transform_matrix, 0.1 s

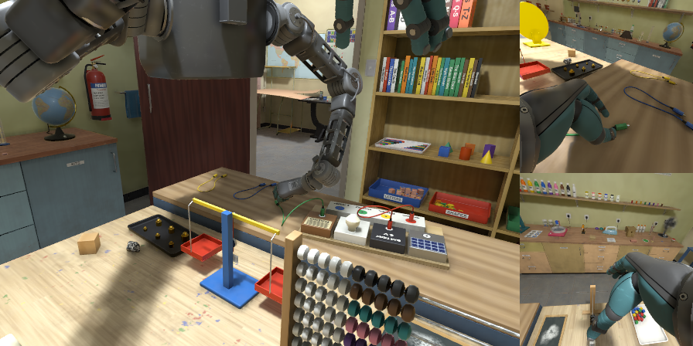R 616 -205 566, 10 44 -89, 98 -19 1, 96, tips 15 -12 123, 21 106 124, 4 106 125, -13 107 122. L 27 290 52, -58 34 -74, 51 86 0, 13, tips 15 -27 124, 15 -67 125, 6 -43 74, -10 -40 66. Base. Camera 801 -549 539, -69 64 -33, 68 74 2
right matrix: 0.163 0.982 0.098 0.616 0.879 -0.190 0.436 -0.205 0.447 0.015 -0.894 0.566; gripper: 0.096; thumb: 0.015 -0.012 0.123; index: 0.021 0.106 0.124; middle: 0.004 0.106 0.125; ring: -0.013 0.107 0.122
left matrix: -0.640 0.506 -0.578 0.027 0.379 0.862 0.336 0.290 0.668 -0.003 -0.744 0.052; gripper: 0.013; thumb: 0.015 -0.027 0.124; index: 0.015 -0.067 0.125; middle: 0.006 -0.043 0.074; ring: -0.010 -0.040 0.066
base: 0.000 0.000 0.000

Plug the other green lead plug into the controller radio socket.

right matrix: 0.164 0.982 0.098 0.616 0.879 -0.190 0.436 -0.205 0.447 0.015 -0.894 0.565
left matrix: -0.640 0.506 -0.578 0.005 0.378 0.862 0.337 0.297 0.669 -0.003 -0.743 0.037
